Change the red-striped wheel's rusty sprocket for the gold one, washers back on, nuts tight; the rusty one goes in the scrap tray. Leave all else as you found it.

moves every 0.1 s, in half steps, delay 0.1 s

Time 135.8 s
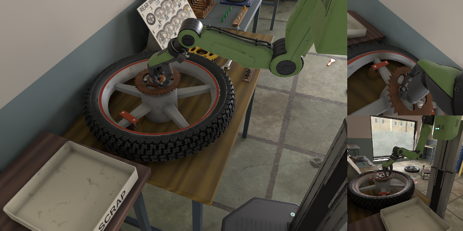C545 R482653444500600500407500536007t515531624i516561626m507545563r489543555e576620423

R492500505497506501500t500485500i499517499m500499505r500499505
R491498506t500479499i500518500m500499504r500499506
R491498506497504501500t500488500i500512500m500498508r501499505
R492498505497506501500t500496500i500504500m500500506r501499505
R492500505497506501500t500502500m500500506r500499504
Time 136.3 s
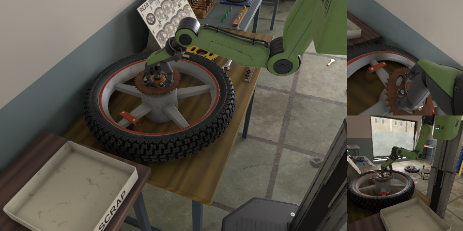C545 R480652445499600498408500540033t515512624i515579625m507543570r490542561e574619424

R492500505499504502500r500499504
R495500504499502502500
R497500505
R497500512503500499500
R496498518504500498500
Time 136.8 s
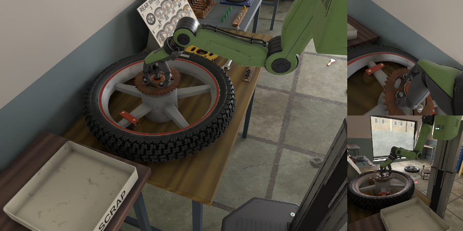C545 R479652447498600498409500542031t515514624i515577625m507543574r490540566e573619425

R489500521504500498500
R481500519i500503500
R477500511t500502501
R473500502t500502501
R475500494499500502500i500503501
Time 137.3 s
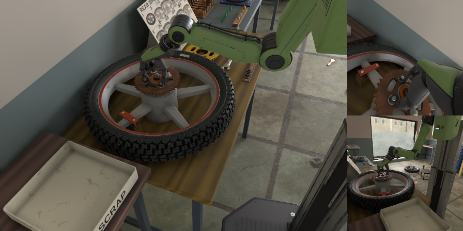C545 R475652451500600499409500542033t514513624i515578625m507543574r490540566e569618427

R481500486496500502500
R489500479496500502500
R499500476494500501500t503499500i500499500
R510500476496500502500t505497500i500498499
R518500478t504495500
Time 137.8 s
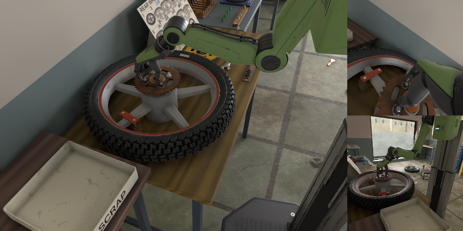C545 R472652446497600496409499542027t514520624i515582626m507543574r490540566e567617425

R527502484497500501500t503493500
R533504488t501491501i500494500
R538504500501500498500t499490501i500494500
R535502512504500498500t498494500i500493500
R524502526505502496500t498500500i499496500
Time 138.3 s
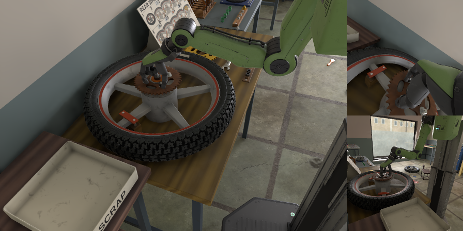C545 R478652444497600496409499542033t517513625i516578625m507543574r490540566e572619423

R511502532506502494500t498502500i499500500
R492500535508500495500t499503500i500502500
R483498532507500497500t499502500i500503500
R486498522504500498500i500503500
Ri500501500
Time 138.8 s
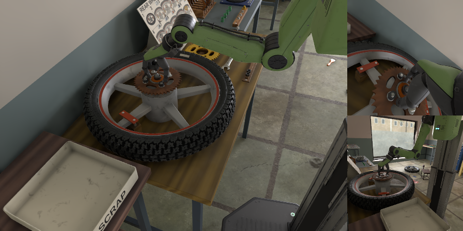C545 R478652453500600502409500542032t515514625i515578625m507543574r490540566e572618428

hold
hold
hold
hold
R495502492497500501500
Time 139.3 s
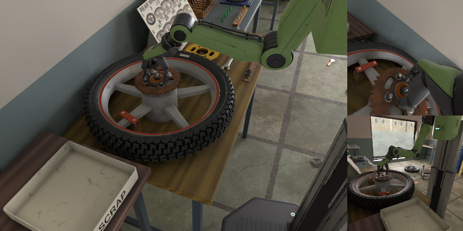C545 R478652453501600502409500542032t515515625i515579625m507543574r490540566e571618429

R489502484496500502500
R482502484496500502500
R479502492
R477500491496500502500
R481500486496500502500t502500500
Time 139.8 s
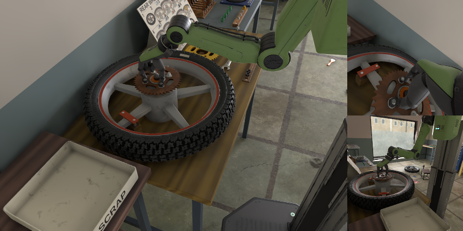C545 R474652450499600499409500542031t513515625i515579625m507543574r490540566e567617427

R488500481496500502500
R498500477496500502500t504499500
R509500477496500502500t505497500i500498500
R520500479t505495500
R527502486t504494500
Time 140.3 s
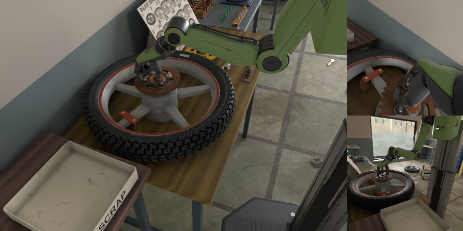C545 R472652446497600496409499542028t515520624i515582625m507543574r490540566e567617425

R530504493t501492501i500494500
R528502503501502498500t499492501i500494500
R525502513502502497500t497495501i499492500
R519502523505502496500t497500500
R508502529t498502500
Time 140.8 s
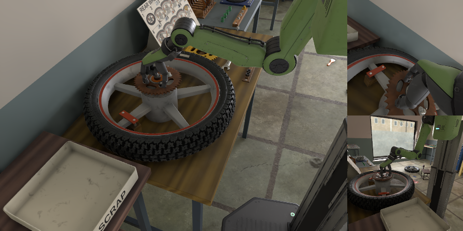C545 R478652445498600497409500542033t517512625i516575626m507543574r490540566e571619424

R494502525504500498500t499503500i499501500
R484500518t499504500i500503500
R478500510i500505500
R475498503t500504499i500506500
R474498496499500502500i500506500
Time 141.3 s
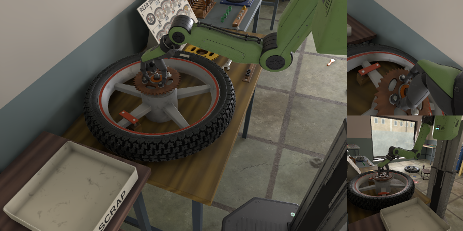C545 R476652450500600499409500542032t514512625i515575625m507543574r490540566e569618427

R477500488496500502500t502505499i500506500
R485500479496500502500i501504500
R496500476496500502500t504502500
R509500477496500502500t505499501i501499500
R519500481t505496501i500497500
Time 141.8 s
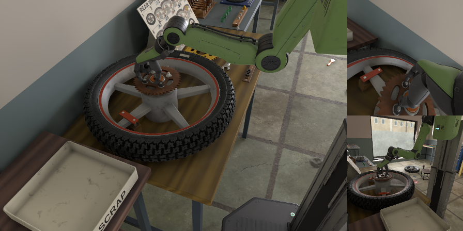C545 R472652447498600496409500542027t513521623i515582625m507543574r490540566e566617425

R525502487t504494501i500496500
R528504493t502491501i500494500
R529504502501500498500t499489501i500492500
R529502511502502497500t496490501i499490500
R523504519503502495500t494492500i498487499
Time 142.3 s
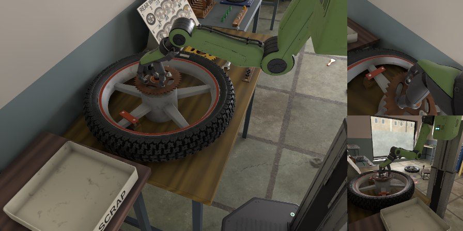C545 R476652445497600497409499542036t519513625i519585626m507543574r490540566e571619424

R515504528505502496500i496487499
R504504535t496499500i495491499
R489502529503502499500t499503500
R478500512501500498500t500505500i499504500
R477498500i500506501
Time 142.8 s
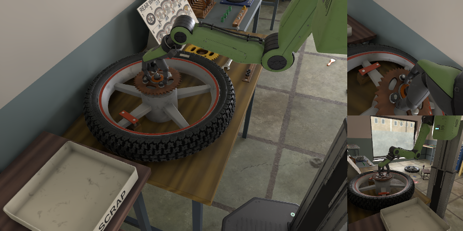C545 R476653451499600499409500542032t514511624i514573625m507543574r490540566e569618427

R479498492499500502500i501506501
R480498487496500502500t503504500i501506500
R485500482496500502500t505503500i502504500
R494500475496500502500i502502500
R507502474496500502500t506499501
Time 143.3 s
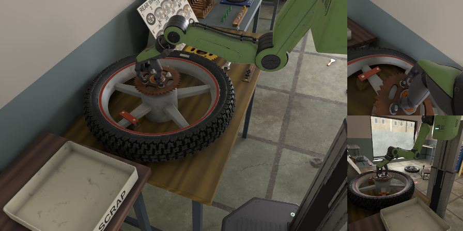C545 R472652449498600497409500542029t512518624i515581625m507543574r490540566e566617426

R520502479497502501500t506496501i500499500
R526502488t504494501i499498500
R528502496t500493501i499496500
R526502504501500498500t498495500i498494500
R525504513504500498500t496496500i498491500
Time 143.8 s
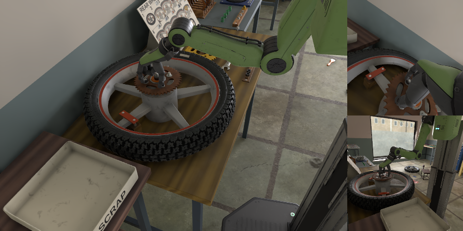C545 R475652444497600496409499542035t520515625i517586626m507543574r490540566e570619424

R520504522505502496500i498490499
R515504528505502496500t496499500i496489499
R507504535i495488498
R500504538t495501499i493488498
R496504537502504497500t494504499i493489498
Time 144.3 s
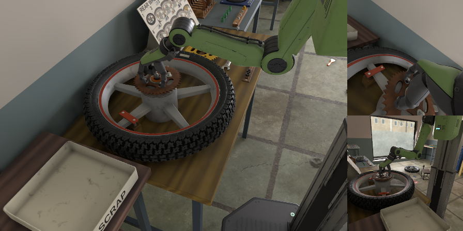C545 R475652446498600499409499541038t519509625i520580626m507543574r490540566e570618425

R492504535501504498500t493508499
R491504530498504499500t492512499i492494499
R491502523t492516499i492497499
R495502516497504501500t492519499i493499499
R502502508497502501500t491520499i494502500
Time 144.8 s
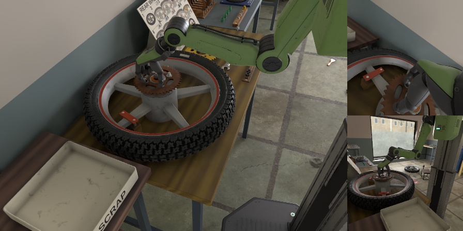C545 R472652446498600497409500542030t518511624i515570624m507543574r490540566e566617425

R512502503t491514498i494505500
R521502496499500502500i495507500
R528502496t497501500i495507500
R532502498t498495501i496505499
R534502507502502497500t499489503i497502500
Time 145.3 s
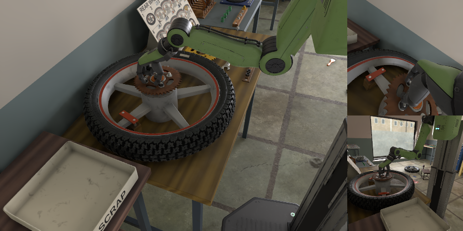C545 R474652444497600495409499542015t512531621i513580625m507543574r490540566e569618423

R535502515t499483503
R536504529505502496500t499478504i498497500
R532504543508502495500t497476502i497495499
R519504554509502494500t493478501i495493499
R508502564508504495500t492486499i493491499
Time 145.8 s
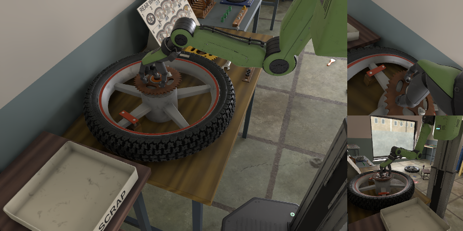C545 R477652445498600499408499540037t517513625i520586626m507543574r490540566e572619424

R505504560505506496500t495495499i491490498
Rt501505500i488493498
Rt503509500i486496498
R517504548t504511500i485496498
Rt504512500i483496498
